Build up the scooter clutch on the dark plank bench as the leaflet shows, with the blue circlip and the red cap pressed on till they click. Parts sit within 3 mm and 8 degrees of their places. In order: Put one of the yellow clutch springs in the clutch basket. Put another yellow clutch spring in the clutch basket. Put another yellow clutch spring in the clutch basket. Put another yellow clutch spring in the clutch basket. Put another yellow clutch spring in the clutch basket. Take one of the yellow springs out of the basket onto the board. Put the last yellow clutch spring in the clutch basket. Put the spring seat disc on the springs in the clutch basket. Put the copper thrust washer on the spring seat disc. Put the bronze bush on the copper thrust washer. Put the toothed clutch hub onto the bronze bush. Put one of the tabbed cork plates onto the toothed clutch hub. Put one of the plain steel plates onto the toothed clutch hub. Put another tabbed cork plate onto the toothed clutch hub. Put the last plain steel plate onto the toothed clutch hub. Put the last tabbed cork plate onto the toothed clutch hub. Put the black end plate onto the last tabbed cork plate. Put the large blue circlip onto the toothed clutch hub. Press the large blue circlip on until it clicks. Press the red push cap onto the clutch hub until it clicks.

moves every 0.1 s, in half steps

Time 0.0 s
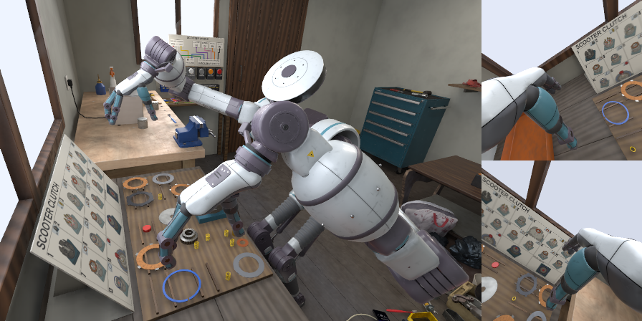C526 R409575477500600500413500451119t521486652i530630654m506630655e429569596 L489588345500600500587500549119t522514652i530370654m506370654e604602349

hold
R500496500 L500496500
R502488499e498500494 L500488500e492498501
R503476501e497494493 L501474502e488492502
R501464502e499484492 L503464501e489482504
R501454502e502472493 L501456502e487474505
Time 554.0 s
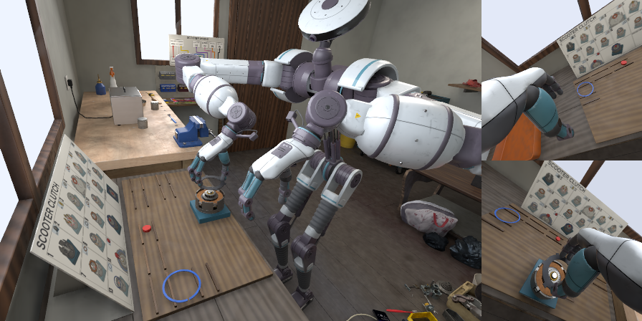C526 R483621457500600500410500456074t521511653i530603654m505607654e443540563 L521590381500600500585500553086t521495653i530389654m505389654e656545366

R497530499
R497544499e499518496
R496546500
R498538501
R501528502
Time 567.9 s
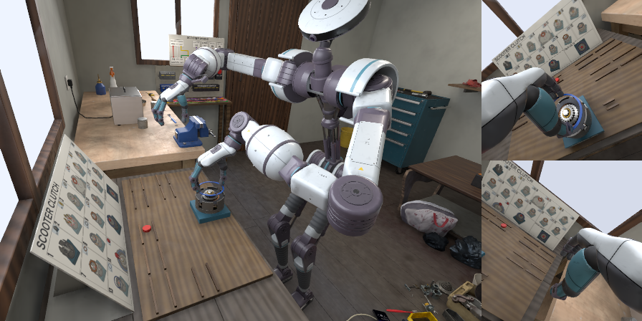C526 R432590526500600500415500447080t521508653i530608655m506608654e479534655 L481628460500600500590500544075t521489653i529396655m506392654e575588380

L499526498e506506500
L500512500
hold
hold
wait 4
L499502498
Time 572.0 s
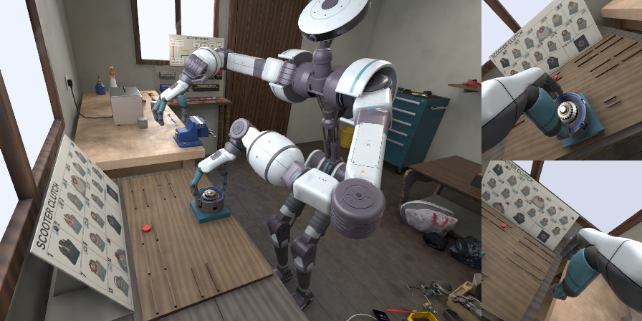C526 R432590526500600500415500447080t521508653i530608655m506608654e479534655 L481632459500600500590500544082t521493653i530391654m506391654e577590380

L500514500
L500514500
L500518500
L500524500
L500530500t501500500
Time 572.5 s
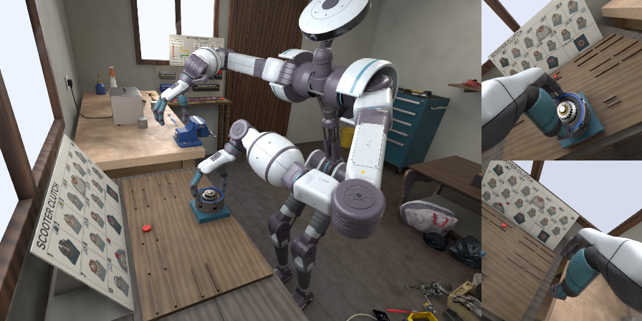C526 R433590526500600500415499447080t521508653i530608655m506608654e479534655 L481633459500600500590500544082t521494653i530391654m506391654e577590380

L502534499t501500500m500499501
L502536499
L502538499
Lm500499502
L504540499m501498502
Lt502498501m501498503
hold
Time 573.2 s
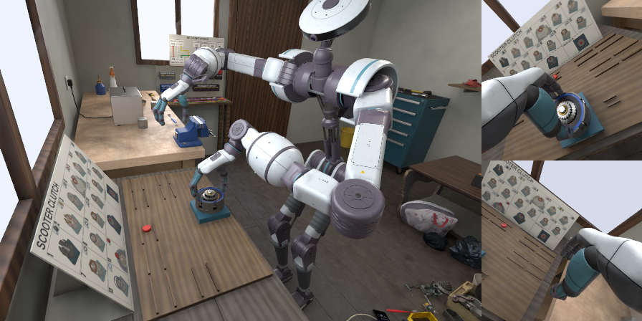C526 R433590527500600500415499447080t521508653i530608655m506608654e479534655 L481633459500600499590500544083t520494653i530391654m505391653e577591381

Lt503498501
Lm501498503
hold
Lm501497503
hold
L502532499
L502518499
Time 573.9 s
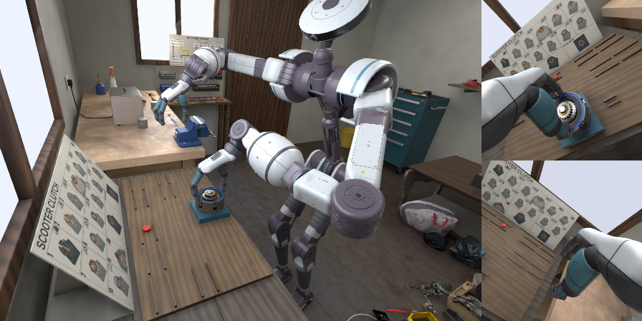C526 R433590527500600500415499447080t521508653i530608655m506608654e479534655 L481633459500600499590501544082t521493653i530391654m506391655e577591381

L501504497t501500500i500505500m500503500
L501494497504500500500i500506500m500505500
L501490497506500500500i500506500
Li500504500m500505499
Lt500496500m500501499
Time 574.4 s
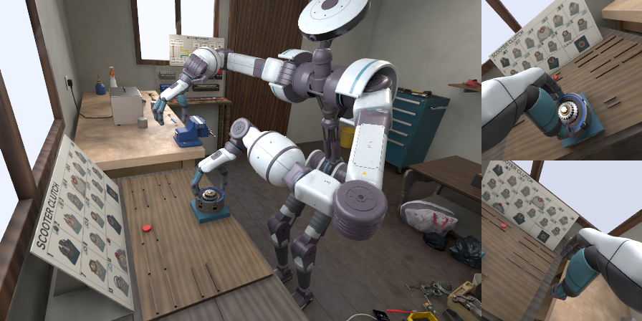C526 R432590526500600499415499447080t521508653i530608655m506608654e479534655 L481631459499600501590500544075t522493653i530398654m506397654e578591380

Lt499499500m500501500
Lt499496500m500501500
Lt500495500
L500500500t500495500
L500502500t500499500i500502500
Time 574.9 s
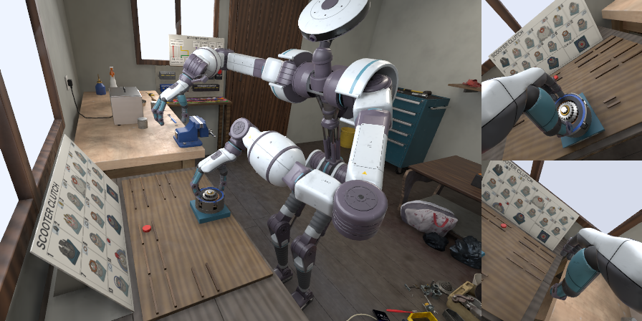C526 R432590526500600500415500447080t521508653i530608655m506608654e479534655 L481631459500600501590500544068t521487653i530398654m506398654e578591380

L500506500t500495500i500505500m500503500
L501514502t500499500i500500501m500501500
L501516502t500499500i500498500
L500516500m500499500
L500516500
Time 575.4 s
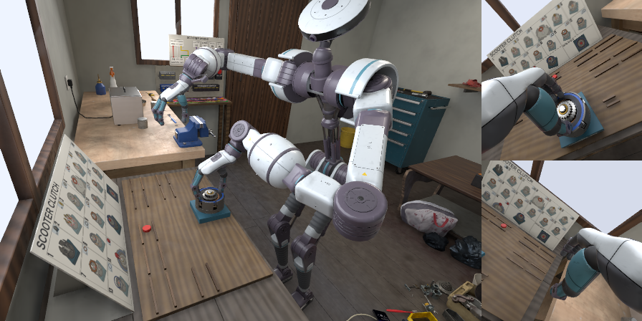C526 R432590526500600500415499447080t521508653i530608655m506608654e479534655 L481634459499600501590500544066t521486653i530400654m506400654e579592380

L502520499
L502526499499500498500
L500532500
L500536500m500499501
L502540499i500499501
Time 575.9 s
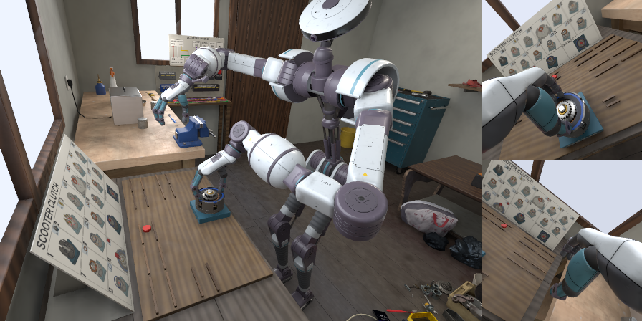C526 R433590526500600499415499447080t521508653i530608655m506608654e479534655 L481634459499600502590500544066t521486653i530399654m506400654e579592381

L502542499m500498501
L502544499t501499500
Lm500497501
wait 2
L501524497t502499501i501498501
L499500498499502496500
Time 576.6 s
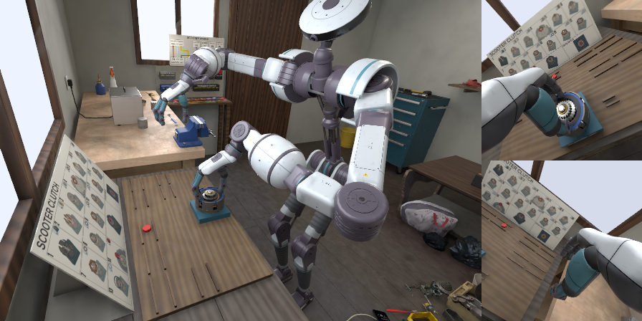C526 R433590527500600500415500447080t521508653i530608655m506608654e479534655 L481634459499600502590500544065t521484653i530398655m506399655e579593381

L489474493499506498500m500497500
L476452488499512498500i501499500e487462488
L470452482499524498500t499501500i500501500m500500499
L466468478499534498500i500501499m500502500
L461484476499538498500m500502500
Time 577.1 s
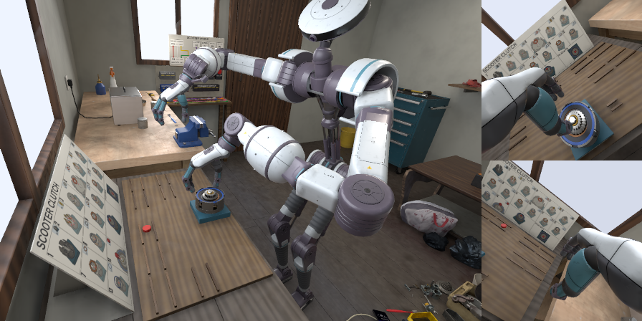C526 R432590526500600499415499447080t521508653i530608655m506608654e479534655 L475625456501600500597499526067t522485653i530399655m506398655e578585377

L456488474500538500500
L453490473502538499500
L455490472502538499500e503468486
L455488472502538499500e498466488
L455488472500538500500
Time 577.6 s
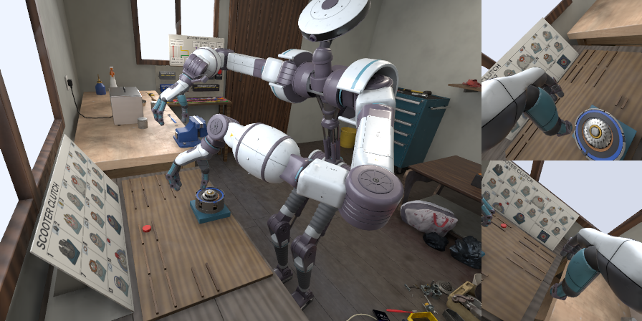C526 R432590526500600500415500447080t521508653i530608655m506608654e479534655 L463622449502600500600498492066t521485653i530399654m506398655e578577374

L453488471500538500500
L453490471502540499500
L453488471502540499500
L455488472502538499500
L456488474500538500500
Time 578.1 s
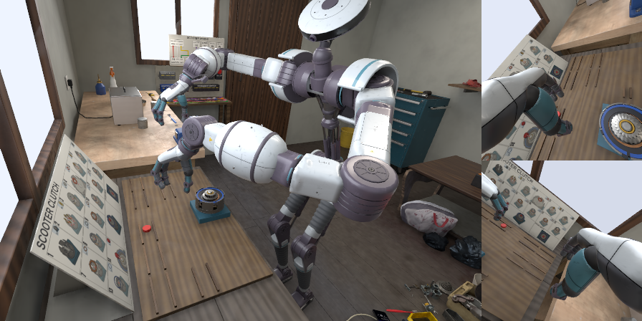C526 R432590526500600500415500447080t521508653i530608655m506608654e479534655 L451618442502600499591497459066t521485653i530399654m506398655e573572374

L456490474500538500500
L453490473499538498500
L453488473499538498500e454484519
L453486473499538498500
L453488473500538500500
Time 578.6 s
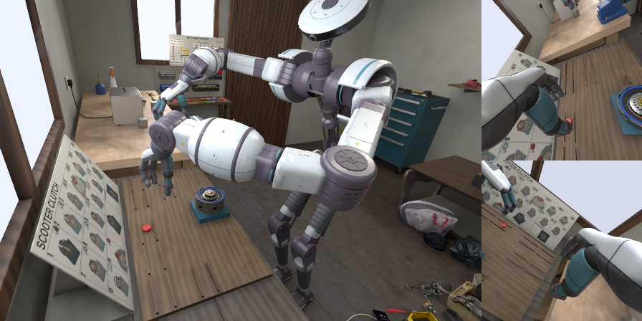C526 R432590526500600500415500447080t521508653i530608655m506608654e479534655 L440615435503600498572496431067t521485653i530399654m506398655e563568379

L454488474500538500500
L456488474499536498500
L459488475499534498500
L463490480499530498500
L473494485497524499500
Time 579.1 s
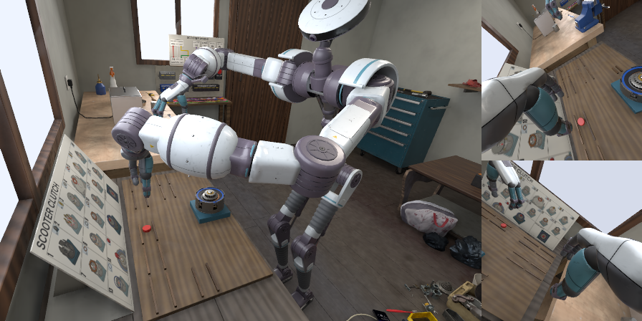C526 R432590526500600500415500447080t521508653i530608655m506608654e479534655 L430613429503600498548497412067t521485653i530399654m506398655e548567388

L481494490497516499500
L492496495
hold
hold
hold
hold
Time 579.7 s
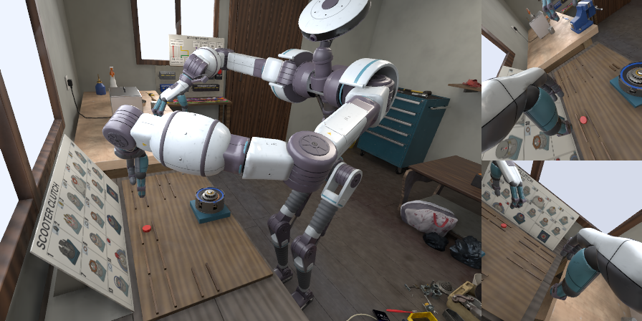C526 R432590526500600500415500447080t521508653i530608655m506608654e479534655 L428612428503600497544496410067t521485653i530399654m506398655e544565390

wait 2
Lt500501500i499499501m500501500
Lt500507501i498493502m500514494
Lt500513501i495482501m501536475
Lt500522500i493480499m502542454
Lt501516499i494482497m502528450
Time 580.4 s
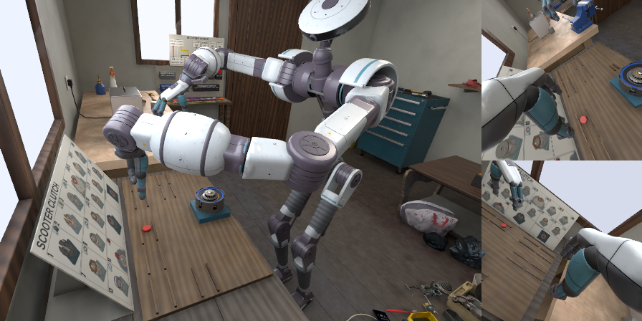C526 R432590526500600500415500447080t521508653i530608655m506608654e479534655 L428612428503600497544496410072t521500655i525380656m507435628e544565390

Lt500513498i496490497m502511467
Lt500507498m501502487
Lm500501495
hold
L500508500t500493501i500504501
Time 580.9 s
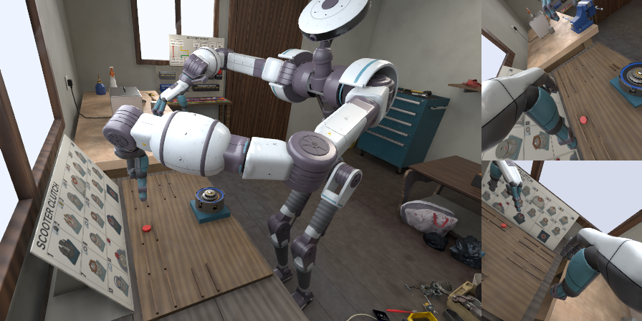C526 R432590526500600500415500447080t521508653i530608655m506608654e479534655 L428612428503600497544496410085t522513652i521371653m508446594e544565390

L500518500t500489501i500507502
L500528500t500488501i500510502e502508499
L500528500t500489500i500510501e502508499
L500528500t500490500i500511500e503510501
L502528499t500489500i500509499e503514503
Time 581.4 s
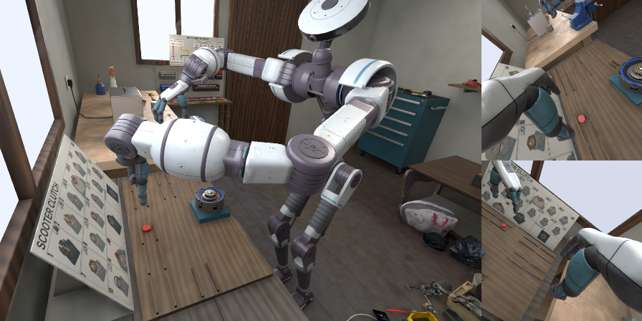C526 R432590526500600500415500447080t521508653i530608655m506608654e479534655 L428618428503600497544496410060t522496653i521386655m508446593e544567391

L503530501t500491498i500509500e503514503
L503532501t501490491i500509495e503514503
L500532500t502489484i501510490e503514503
L500530500t502491483i502510485
L500528500t501495490i503509486
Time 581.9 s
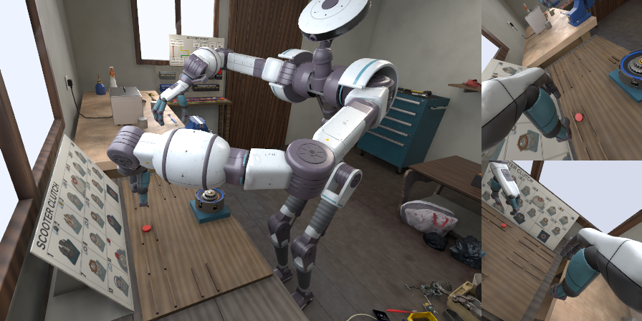C526 R432590526500600500415500447080t521508653i530608655m506608654e479534655 L428626428503600497544496410033t524478638i523403644m508446593e545571392

L501528502t500495495i501504492
L501528502t500495498i501504496
L503530501t499500500i500499500
L502528499501500502500t500500501i500501500m500500499
L500530500t500503500i500502500
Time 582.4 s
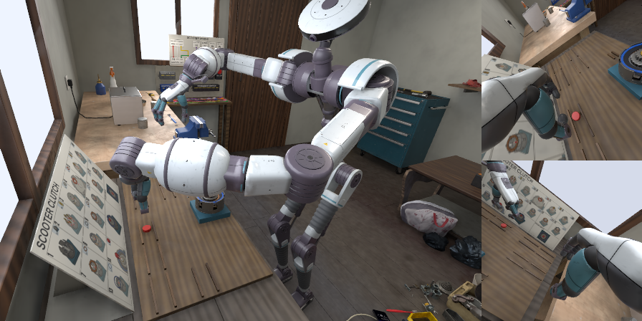C526 R432590526500600500415500447080t521508653i530608655m506608654e479534655 L429632429503600497544496410027t524474634i524408636m508446593e546575393

L500530500t501498499
L500530500t500499499i500501499
L502530499t501494498i501505498m500500497
L502528499t500500499i500501500m500500501e499506503
L502528499t500499500
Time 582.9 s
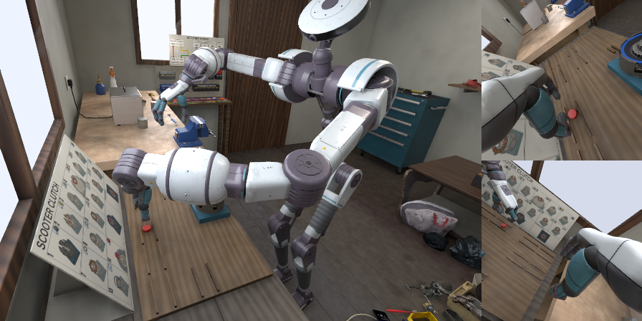C526 R432590526500600500415500447080t521508653i530608655m506608654e479534655 L429641429502600497544496410021t524471632i525413635m508446591e546578394

L500528500t500501501m500500502
L501532502i500499500
L501530502
L500530500
L500528500
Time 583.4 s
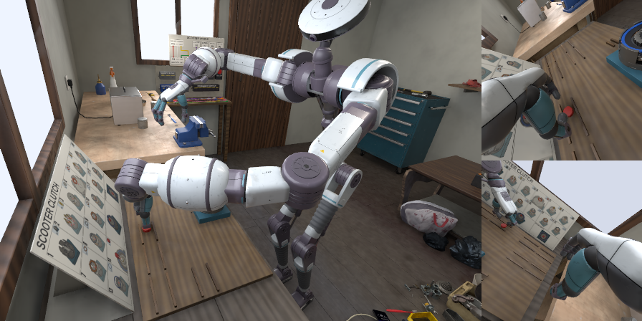C526 R432590526500600500415500447080t521508653i530608655m506608654e479534655 L429648429502600497544496410023t524472633i525411635m508446593e546582396

L500528500
L501528502
L502530499
L502528499
L500520500
